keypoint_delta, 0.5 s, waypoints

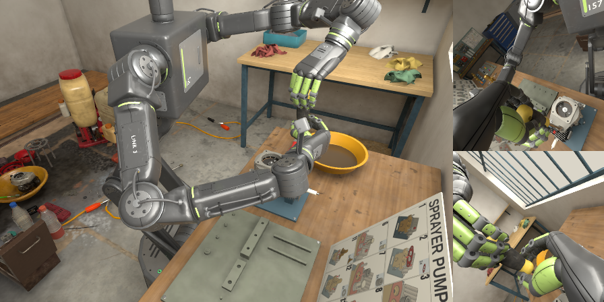R 185 393 638, -19 8 98, 98 7 18, 18, tips 17 30 123, 31 62 126, 11 64 127, -10 43 56, -22 42 51. L 185 328 644, -1 100 0, 87 1 50, 20, tips 22 -32 123, 20 -68 126, 3 -65 125, -13 -60 122, -28 -63 109. Base. Camera 1476, -1 60 80, 100 2 0

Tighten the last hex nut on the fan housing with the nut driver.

R489499498535501509507499499t506540481i489475488m494474486r500500500l500500500 L500500500489500491511500509t488467483i500526491m502512495r500500500l500499500 B500500500
